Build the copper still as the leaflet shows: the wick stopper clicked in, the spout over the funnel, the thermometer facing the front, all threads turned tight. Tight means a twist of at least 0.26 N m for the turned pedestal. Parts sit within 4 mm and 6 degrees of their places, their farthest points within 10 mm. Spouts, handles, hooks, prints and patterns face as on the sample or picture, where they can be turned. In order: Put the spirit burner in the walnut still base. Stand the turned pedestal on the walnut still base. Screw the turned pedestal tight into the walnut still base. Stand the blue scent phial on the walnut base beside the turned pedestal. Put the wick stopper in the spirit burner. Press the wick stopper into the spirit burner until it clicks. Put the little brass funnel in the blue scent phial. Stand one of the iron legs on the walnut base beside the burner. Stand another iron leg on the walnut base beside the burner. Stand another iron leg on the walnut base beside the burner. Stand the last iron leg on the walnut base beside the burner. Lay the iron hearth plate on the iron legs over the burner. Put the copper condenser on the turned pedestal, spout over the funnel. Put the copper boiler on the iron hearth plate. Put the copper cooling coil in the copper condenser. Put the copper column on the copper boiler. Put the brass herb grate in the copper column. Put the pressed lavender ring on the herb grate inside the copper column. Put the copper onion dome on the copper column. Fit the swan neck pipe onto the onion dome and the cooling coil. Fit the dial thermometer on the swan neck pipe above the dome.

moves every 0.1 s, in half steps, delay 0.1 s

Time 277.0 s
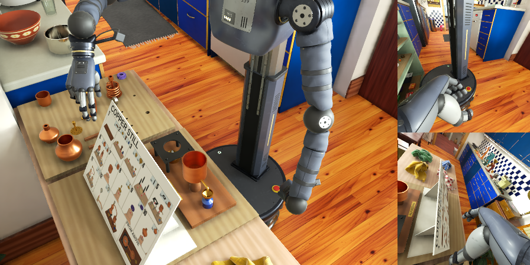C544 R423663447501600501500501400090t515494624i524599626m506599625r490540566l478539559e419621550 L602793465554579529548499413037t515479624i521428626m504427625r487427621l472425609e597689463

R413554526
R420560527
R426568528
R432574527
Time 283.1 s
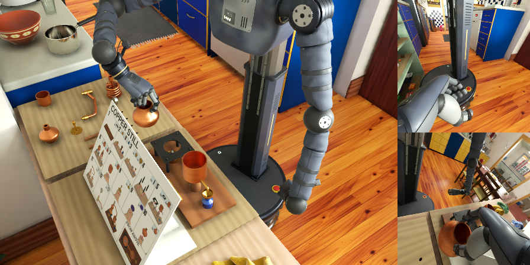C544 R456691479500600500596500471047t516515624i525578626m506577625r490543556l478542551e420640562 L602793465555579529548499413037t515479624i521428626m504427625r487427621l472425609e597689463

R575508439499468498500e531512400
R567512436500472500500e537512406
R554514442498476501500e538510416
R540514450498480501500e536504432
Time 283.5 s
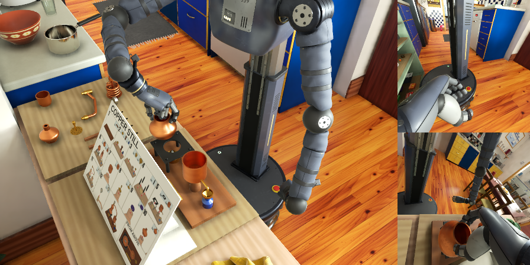C544 R471693466500600500600500494047t516515624i525578626m506577625r490543556l478542551e427643542 L602793465554579529548499413037t515479624i521428626m504427625r487427621l472425609e597689463

R529514459500486500500e531502446
R519508473500492500500
hold
R502498499
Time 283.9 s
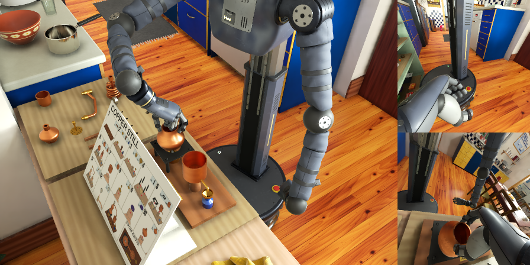C544 R477696458500600500600500504047t516515624i525578626m506577625r490543556l478542551e434644529 L602793465554579529548499413037t515479624i521428626m504427625r487427621l472425609e597689463

hold
hold
R500502500
R502506499502500499500
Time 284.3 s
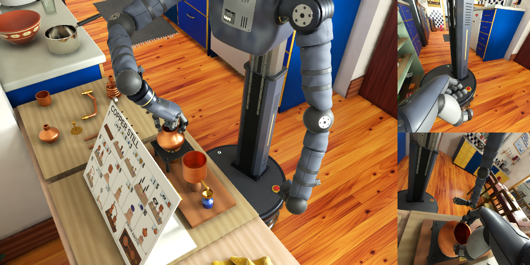C544 R477696458500600500600500503047t516515624i525578626m506577625r490543556l478542551e434644529 L602793465555579529548499413037t515479624i521428626m504427625r487427621l472425609e597689463

R502508499504498500500
R502510499
R502508499
R502508499
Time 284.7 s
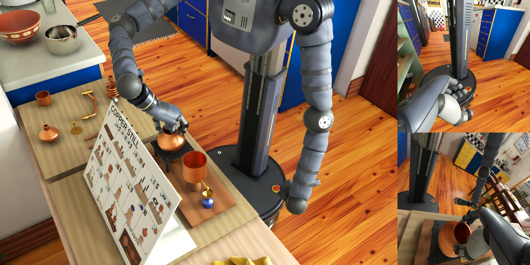C544 R477698458500600502600500504047t516515624i525578626m506577625r490543556l478542551e435645528 L602793465554579529548499413037t515479624i521428626m504427625r487427621l472425609e597689463

R500508500
R500510500
R500510500
R501508502
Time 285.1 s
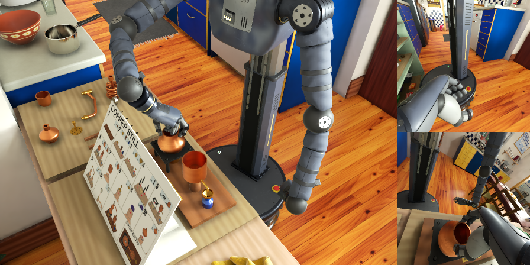C544 R477701458500600502600500504047t516515624i525578626m506577625r490543556l478542551e436646528 L602793465554579529548499413037t515479624i521428626m504427625r487427621l472425609e597689463

hold
R500498500
hold
hold
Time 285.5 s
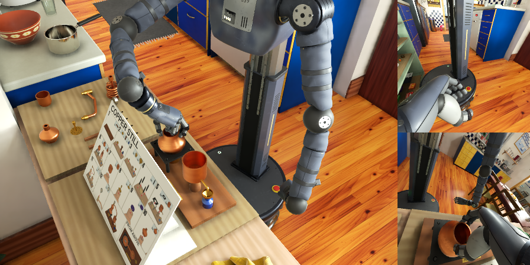C544 R478701458500600502600500504047t516515624i525578626m506577625r490543556l478542551e436646528 L602793465554579529548499413037t515479624i521428626m504427625r487427621l472425609e597689463

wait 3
R498500501t502527494i497486497m500487496
Rt501512498i499494499m500494499
Rt500499500i501500500m500501500
R501500502t500498500i501502500m500502500
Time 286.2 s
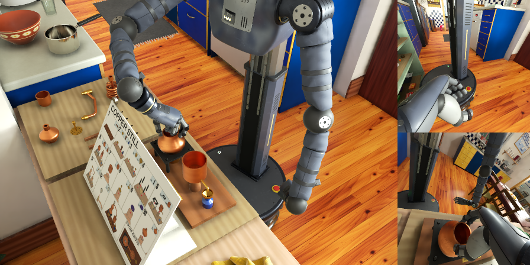C544 R477701458500600502600500504048t516515624i524579625m506578625r490543556l478542551e436646528 L602793465554579529548499413037t515479624i521428626m504427625r487427621l472425609e597689463

Rt500498500i500503500m500503500
Rt500497500i500504500m500504500
Rt500491500i499508500m500508500r500499502l500499501
Ri499507500m500508500r500498506l501498505
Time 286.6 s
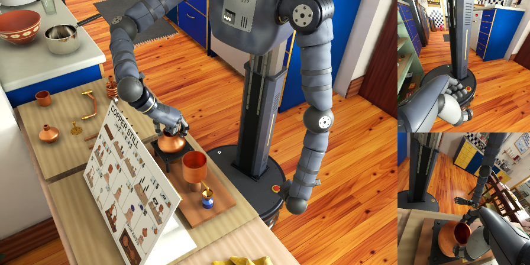C544 R477701458500600502600500504055t516512624i525582625m506581625r490543556l478542551e436646528 L602793465555579529548499413037t515479624i521428626m504427625r487427621l472425609e597689463

Rr500499504l500499503
Rr500497504l501499505
Rr500498504l501499504
hold
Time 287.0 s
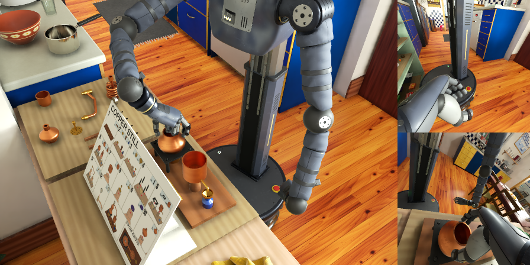C544 R477701458500600502600500504070t515504624i524589625m506589625r490541561l478540555e436646528 L602793465554579529548499413037t515479624i521428626m504427625r487427621l472425609e597689463

Rt500501500l500500502
R500484500r500500502l500500501
R498464501
R489456513500504500500r500501501
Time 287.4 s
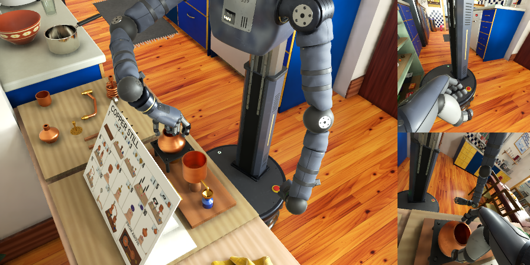C544 R478699458500600502600500504070t515504624i524589625m506589625r490539565l479539559e436646528 L602793465554579529548499413037t515479624i521428626m504427625r487427621l472425609e597689463

R476462531502508499500r500501501
R458472554500510500500
R444482573500512500500e453488584
R437492582500514500500
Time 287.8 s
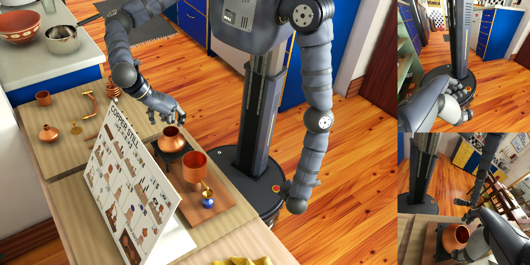C544 R473691464500600502600500499069t515504624i524589625m506589625r490540566l479539559e430643535 L602794465554579529549499413037t515479624i521428626m504427625r487427621l472425609e597689463

R436496583500516500500
R437500582502518499500
R436502580502518499500
R436506580500520500500e486484604
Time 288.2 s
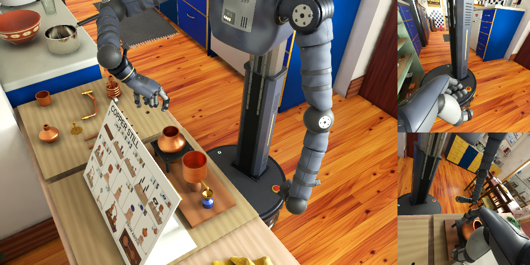C544 R459690482500600501599500487069t515504624i524589625m506589625r490540566l479539559e421641558 L602793465554579529548499413037t515479624i521428626m504427625r487427621l472425609e597689463

R437506582500520500500e491478601
R438508584500522500500
R437510582500522500500
R437512582500522500500
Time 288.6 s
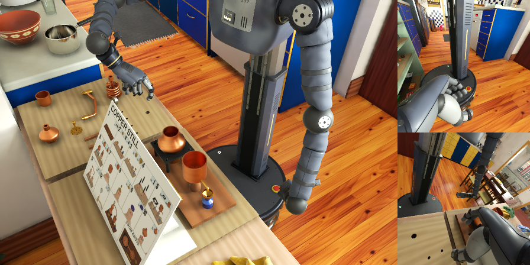C544 R445691500501600501596500472069t515504624i524589625m506589625r490540566l479539559e419637580 L602793465555579529548499413037t515479624i521428626m504427625r487427621l472425609e597689463

R437514582500524500500
R440514583500524500500
R440516583500524500500
R442518582500524500500
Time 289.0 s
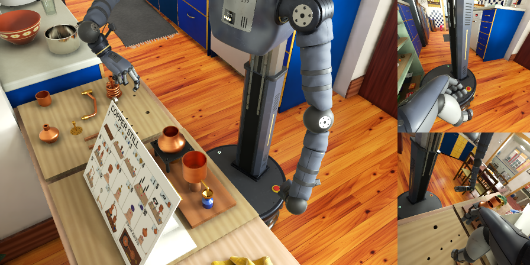C544 R431694518501600500589499455069t515504624i524589625m506589625r490540566l479539559e423632600 L602793465554579529548499413037t515479624i521428626m504427625r487427621l472425609e597689463

R442520582501524502500
R444522582501522502500
R446524581500522500500
R454526574500520500500
